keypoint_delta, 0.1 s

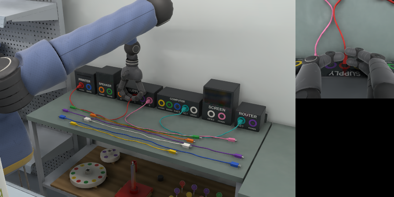R -93 785 1664, -4 100 -8, -86 0 51, 2, tips 0 -13 158, 15 9 161, -15 16 158. Base. Camera 824, -1 42 91, 100 2 0

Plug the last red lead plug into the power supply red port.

R503501500495500502503500498t500520485i500479486m500484491 B500500500
